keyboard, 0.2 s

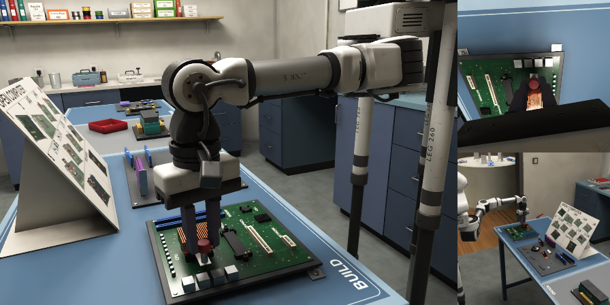R -50 273 447, 0 100 0, -87 0 -50, 23. Base. Camera 335, -1 30 95, 100 5 0

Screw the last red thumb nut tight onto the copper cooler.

> q26
